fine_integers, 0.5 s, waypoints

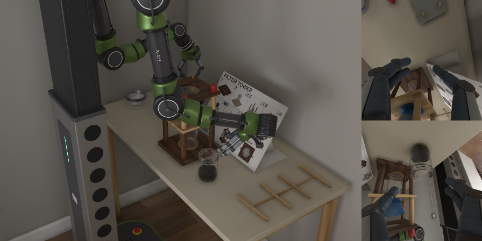R 356 -278 187, -39 58 -71, -83 -56 0, 95, tips 0 -57 145, 12 56 147, -12 56 147. L 528 212 236, -1 1 -100, 86 -51 -1, 44, tips 0 31 146, 12 -30 147, -12 -30 146. Base. Camera -596 -1386 1170, 48 71 -52, 83 -56 0
35601,-27807,18678,-23146,12255,9471,9528,0,-5669,14540,1152,5574,14667,-1152,5565,14671,52812,21160,23611,-27224,-15437,-4,4413,0,3129,14575,1151,-2984,14666,-1151,-3003,14634,0,0,0

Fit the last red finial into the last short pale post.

35594,-27794,18686,-23148,12253,9474,9576,0,-5745,14519,1151,5612,14662,-1152,5603,14666,50730,39034,12271,-21067,-23245,-72,4428,0,3147,14575,1152,-3000,14661,-1151,-2985,14715,-1,-6,0
